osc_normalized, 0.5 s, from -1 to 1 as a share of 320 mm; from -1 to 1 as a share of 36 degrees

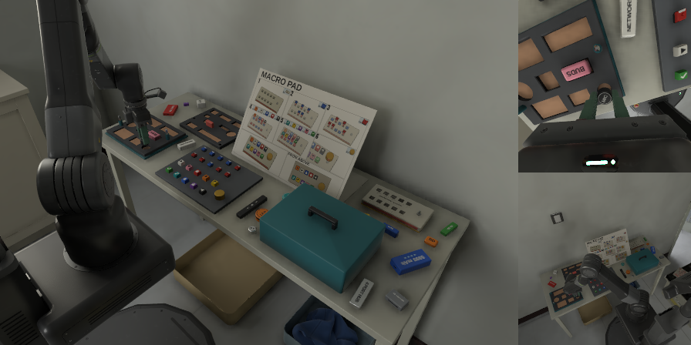R 404 357 56, 0 0 -100, -24 -97 0, 27. Base. Camera -116 -669 759, 57 54 -62, 68 -73 -1

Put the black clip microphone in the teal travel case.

[0.000, -0.002, -0.038, 0.002, -0.002, 0.005, 1.00, 0.000, 0.000, 0.000]
